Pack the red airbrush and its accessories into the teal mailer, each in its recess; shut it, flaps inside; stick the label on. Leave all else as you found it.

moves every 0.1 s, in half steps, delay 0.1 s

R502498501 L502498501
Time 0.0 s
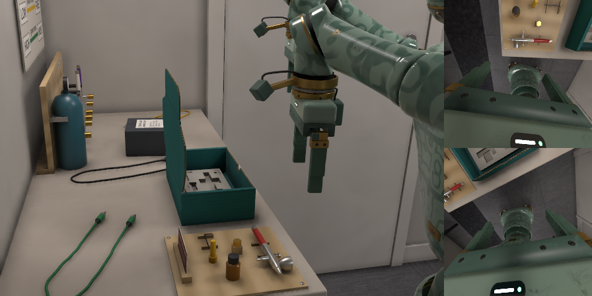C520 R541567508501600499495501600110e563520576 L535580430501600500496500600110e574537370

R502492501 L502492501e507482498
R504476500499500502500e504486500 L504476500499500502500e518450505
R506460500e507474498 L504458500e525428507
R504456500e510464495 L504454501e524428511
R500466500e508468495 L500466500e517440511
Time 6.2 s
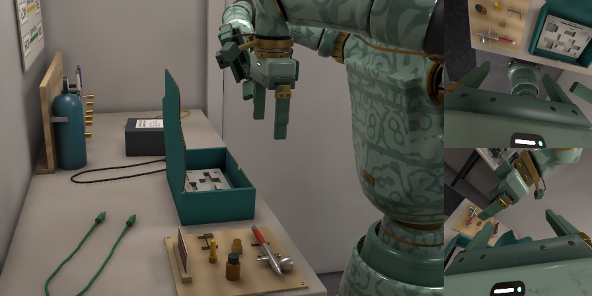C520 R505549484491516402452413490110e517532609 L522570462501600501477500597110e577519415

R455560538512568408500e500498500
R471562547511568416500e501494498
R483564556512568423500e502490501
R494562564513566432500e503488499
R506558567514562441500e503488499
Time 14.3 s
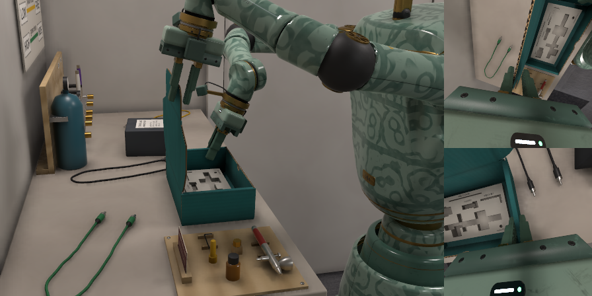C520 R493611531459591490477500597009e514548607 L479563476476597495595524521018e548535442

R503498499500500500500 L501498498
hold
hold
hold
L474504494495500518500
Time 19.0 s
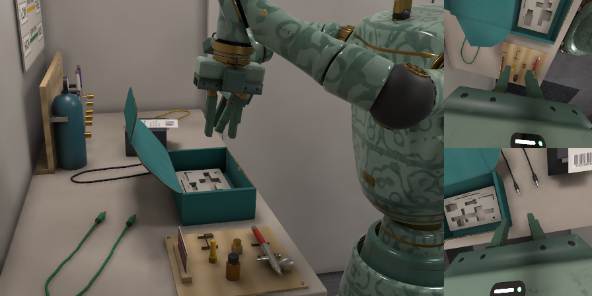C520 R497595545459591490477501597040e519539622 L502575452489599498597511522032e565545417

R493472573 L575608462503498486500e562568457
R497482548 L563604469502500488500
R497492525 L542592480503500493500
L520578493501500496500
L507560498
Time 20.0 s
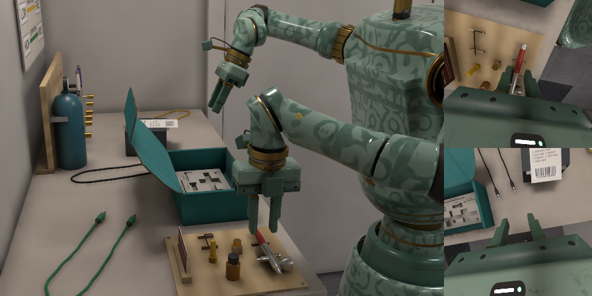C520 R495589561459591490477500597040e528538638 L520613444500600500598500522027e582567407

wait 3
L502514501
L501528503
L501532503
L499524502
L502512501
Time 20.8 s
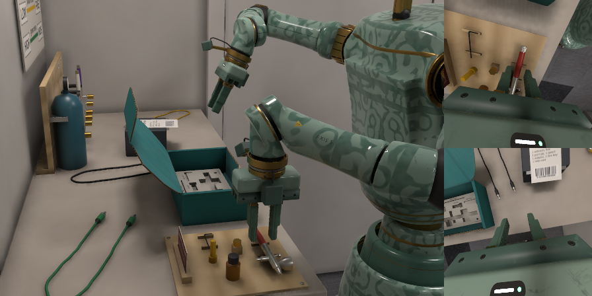C520 R495589561459591490477500597040e528538637 L520618444500600500598500522027e582570407

hold
L500500500
L500500500500500500473
hold
hold
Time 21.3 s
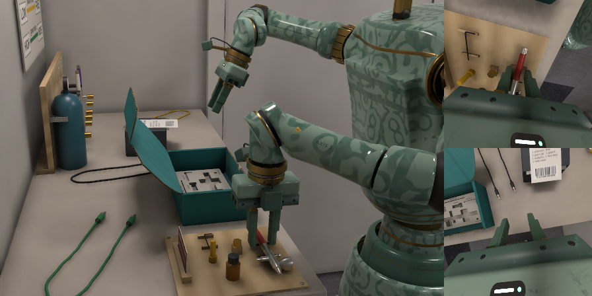C520 R495589561459591490477500597040e528538637 L520620444500600500598500522015e582571408

hold
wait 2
L502474501
L502448501
L500430500
L497424507
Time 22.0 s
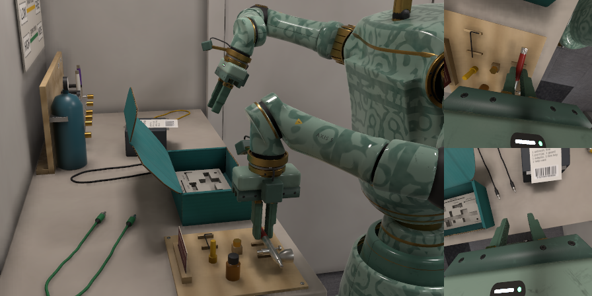C520 R495589561459591490477500597040e528538637 L520614444499600500598500522011e582568407

L487428534
L477442566
L464466598
L455488616e416494568
L452496623e415500581
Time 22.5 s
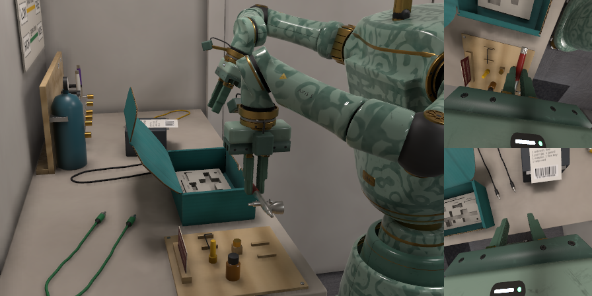C520 R495589561459591490477500597040e528538637 L515598457500600500598500522011e570558413

L454498626e421498589
L454498626e428496599
L452500623e439498603
L457508618e449502605
L461520607e461512601
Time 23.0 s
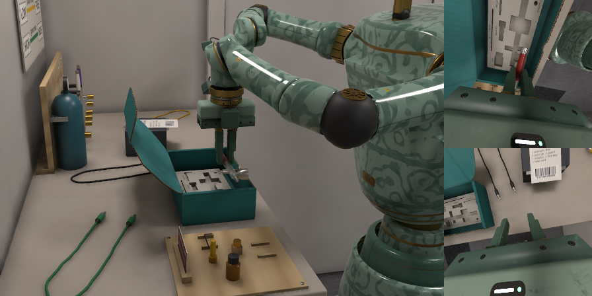C520 R495589561459591490477500597040e528538637 L502598490501600500598499522011e549556438

L474542567
L490560531
L496560509
L499546502
L502524501
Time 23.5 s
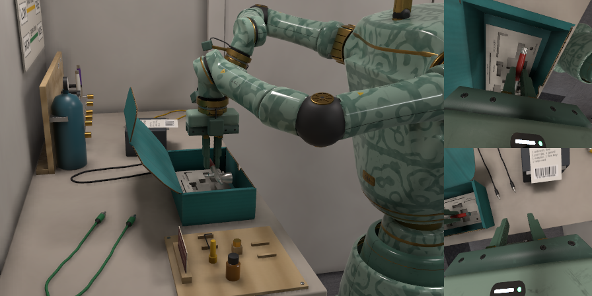C520 R495589561459591490477500597040e528538637 L495610507500600500598500522011e544564454

L503508499
R502498501
hold
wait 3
L501500498
L497502497501498498500
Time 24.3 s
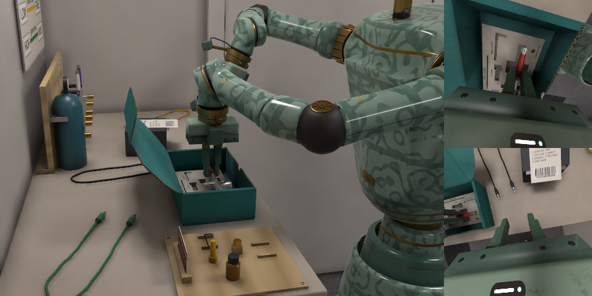C520 R495589561459591490477500597040e528538638 L496613507500600500598500522011e544566454

L497506497
L499508497
L501508498
L501508498
L502508501
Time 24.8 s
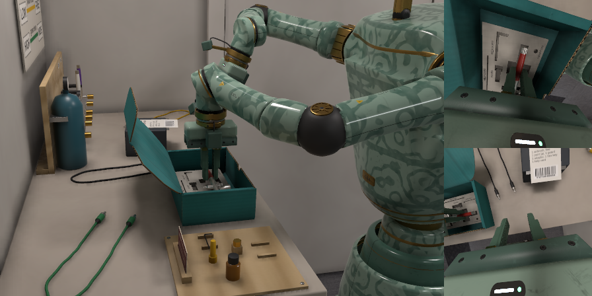C520 R495589561459591490477500597040e528538638 L495615506501600501597499523011e545567454

L502508501
L502510501
L502510501
L500506500498500499510
L501502498
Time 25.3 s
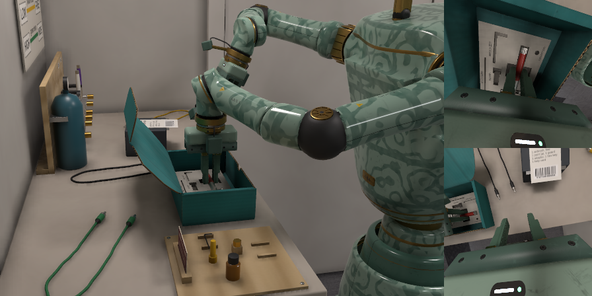C520 R495589561459591490477500597040e528538638 L495618506501600501597499523011e545569454

hold
hold
hold
hold
L502476501
L502452501
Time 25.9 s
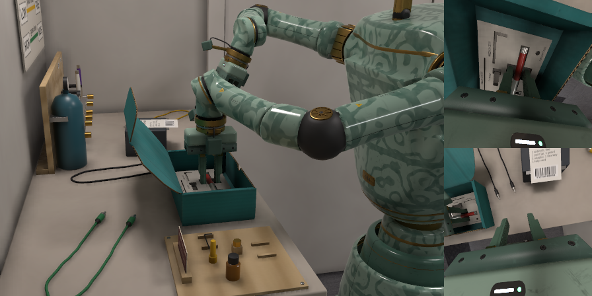C520 R495589561459591490477500597040e528538638 L495619506501600500597499523021e545569455

L500434500
L502426494
L509430467500506500500
L514444435500514500503
L518466402500520500500
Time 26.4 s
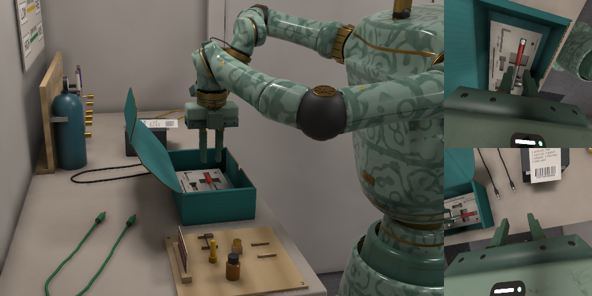C520 R495589561459591490477501597040e528538638 L496602503501600500598499521021e544558451

L524488383500524500500e541514411
L527500375501526498500
L526502373501526498500
L526500373500526500500
L528502372498526499500
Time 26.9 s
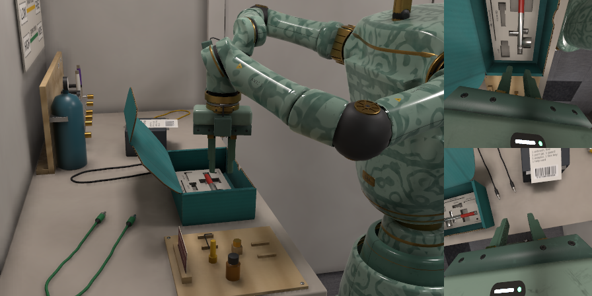C520 R495589561459591490477501597040e528538638 L501598472500600501600500499024e556560428

L527502375498526499500e561518442
L525508385498526499500
L520530414498522499500
L514552447498516499500
L505554476498510499500
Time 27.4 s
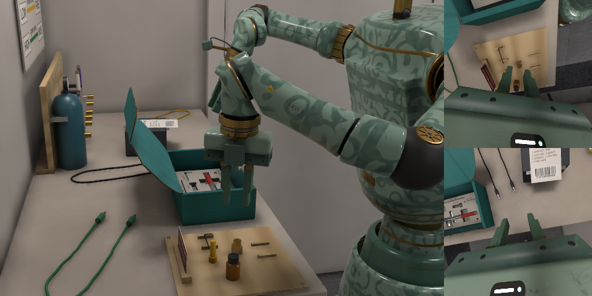C520 R495589561459591490477500597040e528538638 L508601442500600501597500476024e571566413

L502542494500506500500
L502522501500504500500
L502506501
L500500500
hold
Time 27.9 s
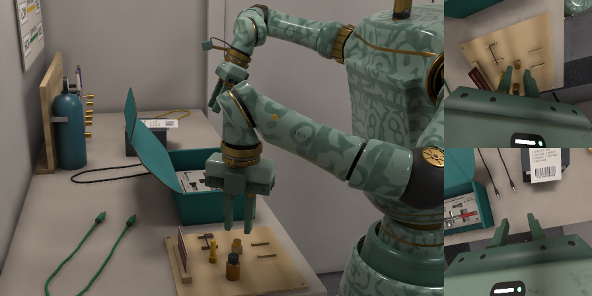C520 R495589561459591490477500597040e528538638 L509610439500600500595500470024e574572413

hold
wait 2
L500514500
L499530502
L501532503500498500500
L502526501
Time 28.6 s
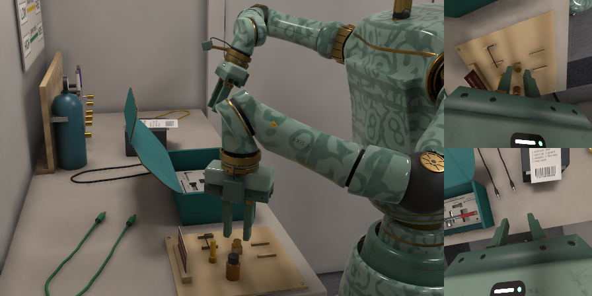C520 R495589561459591490477500597040e528538638 L509614439500600500595500470024e574574414

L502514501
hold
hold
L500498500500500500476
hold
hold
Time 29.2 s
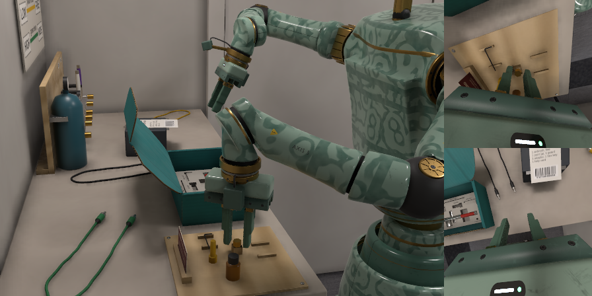C520 R495589561459591490477500597040e528538638 L509617439500600500596500471012e575576414

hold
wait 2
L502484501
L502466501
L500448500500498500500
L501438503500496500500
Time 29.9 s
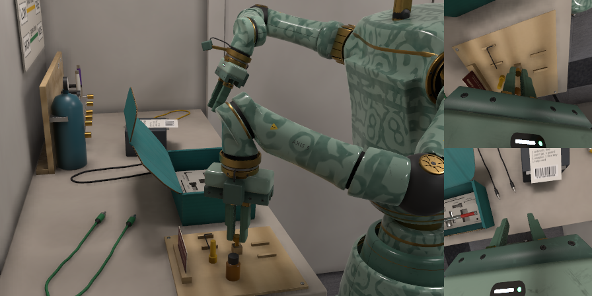C520 R495589561459591490477500597040e528538638 L509614439500600500596500471012e574574414

L499428519500494500500
L494428543500490500500e470454510
L490452582501488498500
L486482615501488498500
L484496631500488500500
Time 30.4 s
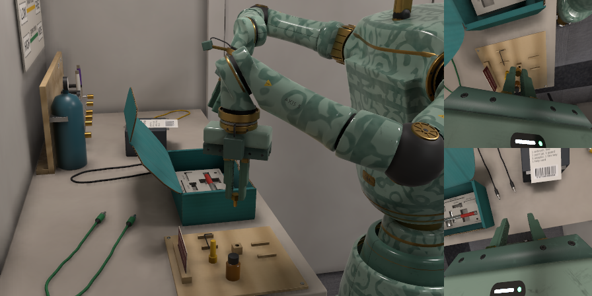C520 R495589561459591490477500597040e528538638 L507597449500600500598500478012e567563416

L484498635500486500500
L485498634502486501500e440492578
L485498634502488501500e443496585
L483500633502488501500e447492593
L483500633501486503500e453490600
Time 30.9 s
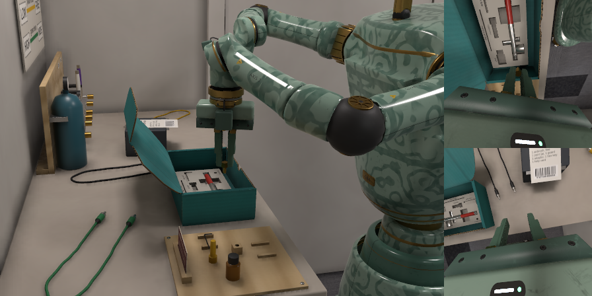C520 R495589561459591490477500597040e528538638 L502597485501600500600499490012e551558435

L484504631501486503500e462494605
L486512619502488501500e472502601
L492536583502490501500
L496558544501492503500
L498560516501494503500
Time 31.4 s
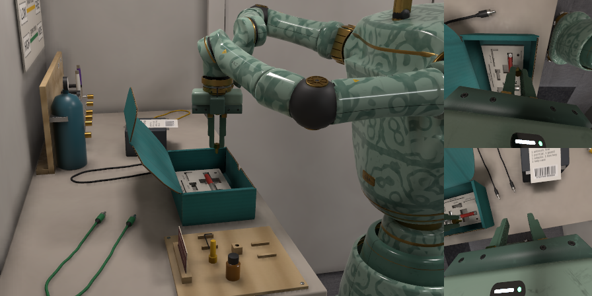C520 R495589561459591490477500597040e528538638 L498601517502600499600498502012e541558461

L501548503502496501500
L500526500
hold
hold
L503498499
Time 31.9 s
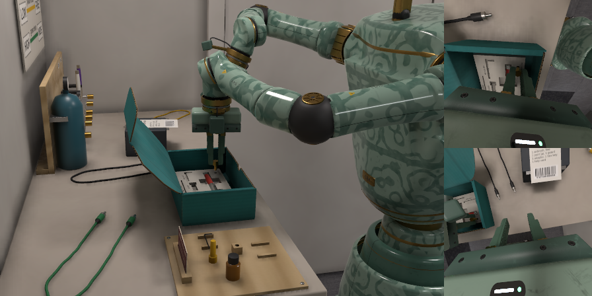C520 R495589561459591490477500597040e528538638 L498611519501600500600499506012e542565463

hold
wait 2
L500500500
L500504500
L503508499
L503510499
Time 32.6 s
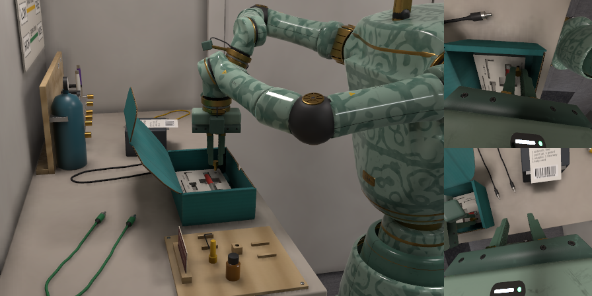C520 R495589561459591490477500597040e528538638 L498611519501600500600499506012e542565463

L500508500
L500508500
L502510501
L502508501
L502508501
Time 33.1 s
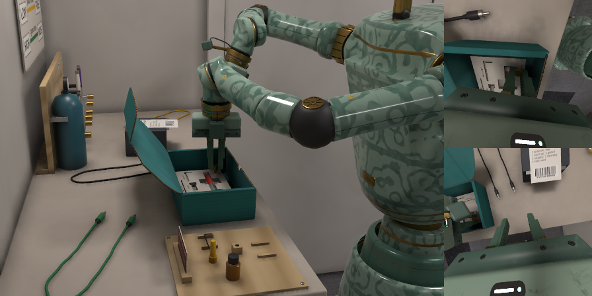C520 R495589561459591490477500597040e528538638 L498614518501600500600499505012e543567463

L500508500
L501506498499500502510
L503502499500500500508
hold
L500498500500500500500
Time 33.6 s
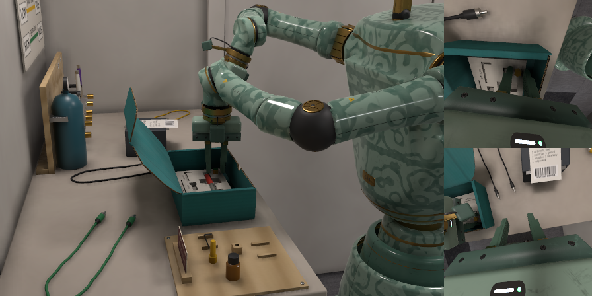C520 R495589561459591490477500597040e528538638 L498616518501600500600499506020e543568463

hold
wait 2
L502474501
L503448499
L503430493499502502500
L504426478496506505507
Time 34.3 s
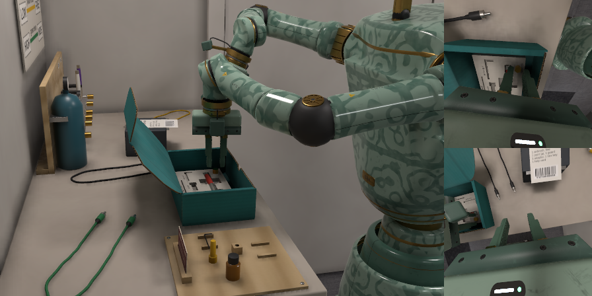C520 R495589561459591490477500597040e528538638 L498611518501600500600499506020e542565462

L509444437485518516500
L516468397475532525507e522488410
L521486373472538528500e537510392
L522496365470540529507e550524388
L522498365469540531500
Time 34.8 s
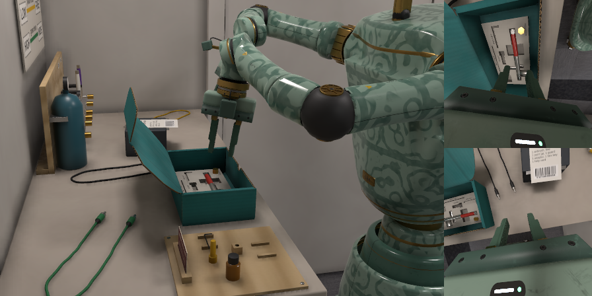C520 R495589561459591490477501597040e528538638 L501598498482597487597516483034e546558444

L522500365467540530500
L525500364461538528500
L528502365456534526500
L528502365454530525500
L531502364452528524500
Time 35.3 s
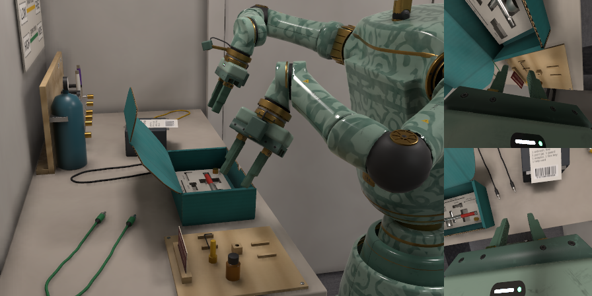C520 R495589561459591490477501597040e528538638 L508598462448580470577528443041e569569416

L532502367450528524500
L529504376452528524500
L516522403455524521500
L503540437459520516500
L493546467470514512500
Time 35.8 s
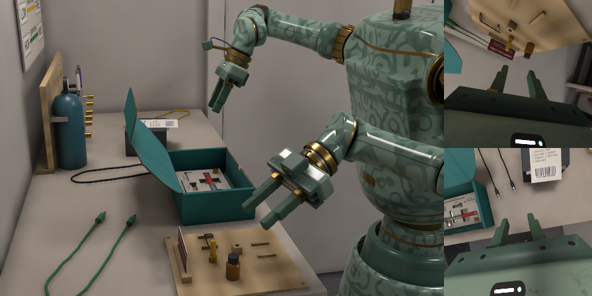C520 R495589561459591490477501597040e528538638 L515600428424550458554511416041e605568399

L492542488480508507500
L496524499
hold
L500500500499500502500
hold
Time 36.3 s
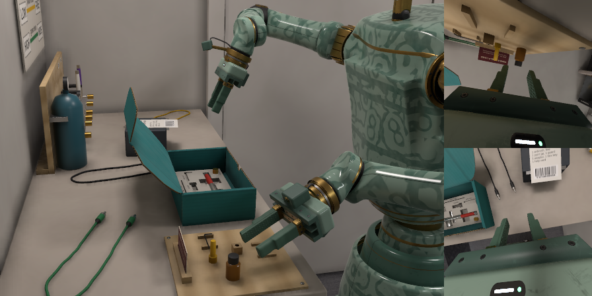C520 R495589561459591490477500597040e528538638 L513608424419538456547500412041e608571399

hold
hold
L502500501
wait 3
L491514495
L483530489
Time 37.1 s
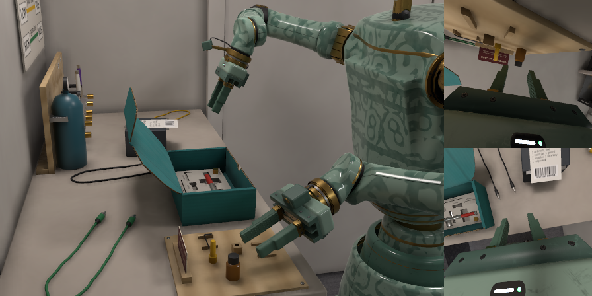C520 R495589561459591490477500597040e528538638 L513609424418538456547500412041e608571399

L479532488
L478524489
L481516488
L482510491
L489504496
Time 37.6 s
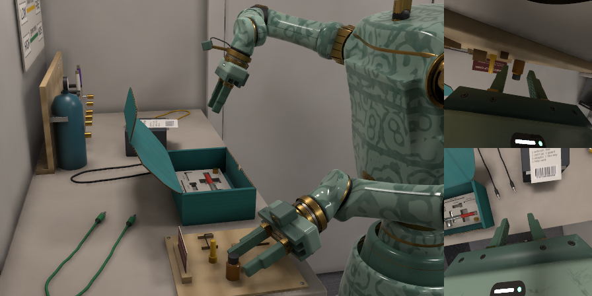C520 R495589561459591490477500597040e528538638 L508616421418537456547500412041e605574400

L497500497
hold
hold
L502500501500500500460
hold
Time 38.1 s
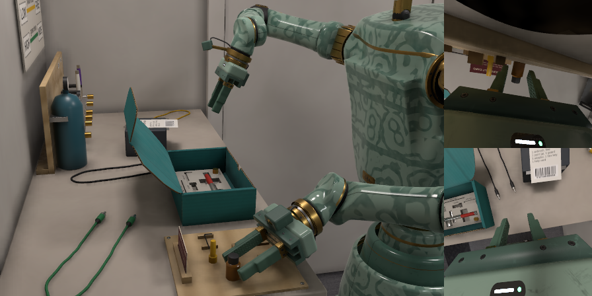C520 R495589561459591490477500597040e528538638 L506617420418538456547500412041e605575401

hold
L500498500
hold
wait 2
L502476501497502492500
L499450502491504484500
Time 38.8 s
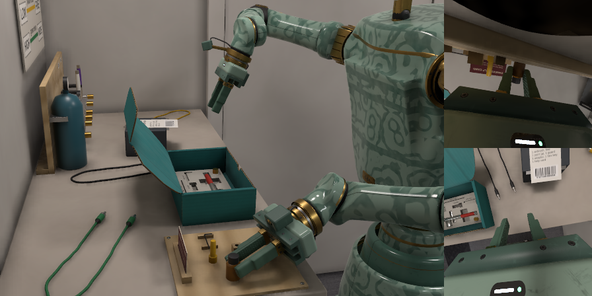C520 R495589561459591490477500597040e528538638 L506616420419538456547499412022e605575401

L499432504486508475500
L496428516479514466500
L488442547472526451500
L481462578467534436500
L475482598465540429500e379478541
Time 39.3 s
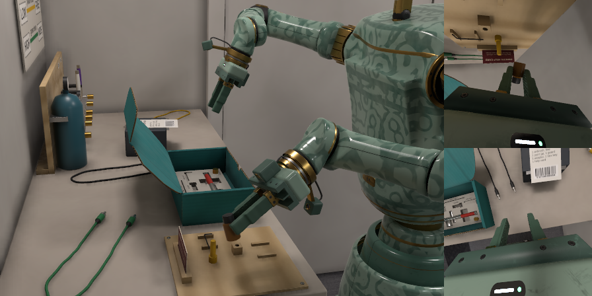C520 R495589561459591490477500597040e528538638 L504600427428556459527468409022e599567400

L473494608465542429500e367472560
L472496611467546429500
L474498612472550429500
L475500610480554430500
L475500610487556433500
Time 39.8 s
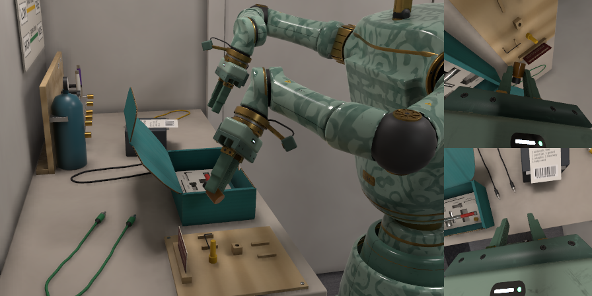C520 R495589561459591490477500597040e528538637 L496599456459584463457447427022e566560417

L478502607491558434500
L480510595494556438500
L487532568497550447500
L494554538499540459500
L499556515500528472500
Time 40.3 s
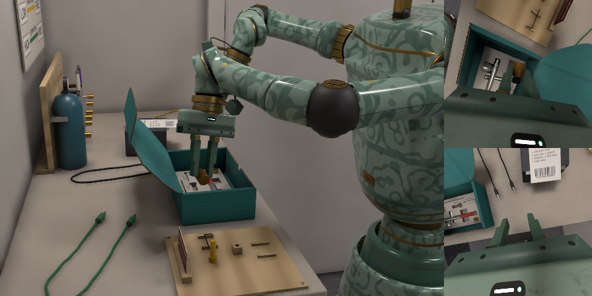C520 R495589561459591490477500597040e528538638 L491604479495595469408484466022e546555445

L501546503503518482500
L501526498
L501508498501502498500
hold
hold
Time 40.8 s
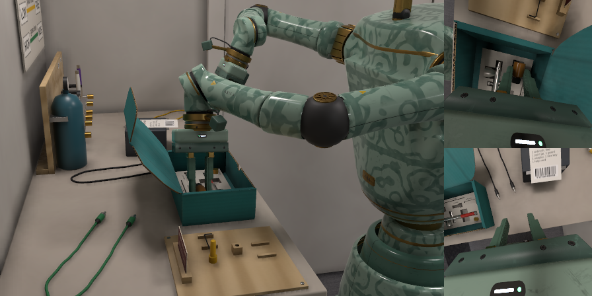C520 R495589561459591490477500597040e528538638 L490612480503595470403496477022e544562451

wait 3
L502502501
L500506500502500501500
L500508500
L503508499502500501500
L502506501
